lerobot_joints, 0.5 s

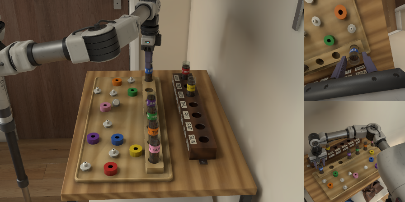R joints -1 103 -91 88 -77 90 -99, 633 398 108, 0 0 -100, -13 99 0, 44. Torso joints 601. Base. Camera 939 -804 696, -20 83 -53, 97 25 2
{"j1.pos": -0.7, "j2.pos": 103.3, "j3.pos": -90.5, "j4.pos": 87.9, "j5.pos": -76.7, "j6.pos": 90.0, "j7.pos": -98.9, "grip.pos": 40, "t1.pos": 600.7, "forward.pos": 0.0, "left.pos": 0.0, "turn_left.pos": 0.0}

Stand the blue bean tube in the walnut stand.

{"j1.pos": -0.7, "j2.pos": 102.6, "j3.pos": -91.2, "j4.pos": 88.3, "j5.pos": -77.4, "j6.pos": 89.2, "j7.pos": -98.8, "grip.pos": 22, "t1.pos": 600.8, "forward.pos": 0.0, "left.pos": 0.0, "turn_left.pos": 0.0}
